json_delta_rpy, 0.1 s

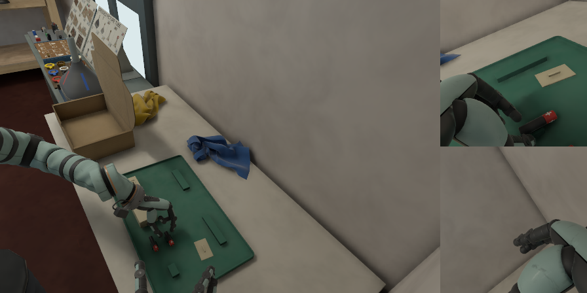R 456 -60 290, 33 93 -15, 94 -33 -1, 81, tips 13 -10 103, 18 89 104, 3 90 105. L 460 179 26, 13 -45 -88, -96 -28 0, 10, tips 12 -23 104, 13 -55 105, 6 -36 62. Base. Camera 440 -245 678, 25 72 -64, 96 -27 7

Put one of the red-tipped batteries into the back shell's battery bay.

{"left": {"grip": 0.13}}
